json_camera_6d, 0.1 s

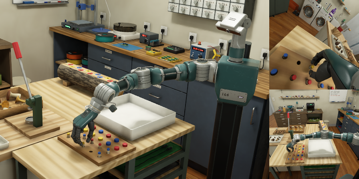R -217 220 1569, -6 93 36, -82 16 -55, 22, tips 15 28 124, 23 64 125, 6 65 125, -10 40 65, -21 39 59. Base. Camera 800, 6 -94 -34
{"arm": {"position": [-0.217, 0.220, 1.569], "rotation": [0.573, 0.326, -0.752, -0.817, 0.160, -0.553], "gripper": 0.022, "thumb": [0.015, 0.028, 0.124], "index": [0.023, 0.064, 0.125], "middle": [0.006, 0.065, 0.125], "ring": [-0.010, 0.040, 0.065], "little": [-0.021, 0.039, 0.059]}, "base": [0.000, 0.000, 0.000]}

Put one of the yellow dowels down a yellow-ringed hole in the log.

{"arm": {"position": [-0.217, 0.228, 1.573], "rotation": [0.573, 0.326, -0.752, -0.817, 0.160, -0.553], "gripper": 0.015, "thumb": [0.015, 0.030, 0.125], "index": [0.023, 0.060, 0.126], "middle": [0.006, 0.061, 0.125], "ring": [-0.010, 0.040, 0.067], "little": [-0.021, 0.039, 0.059]}, "base": [0.000, 0.000, 0.000]}
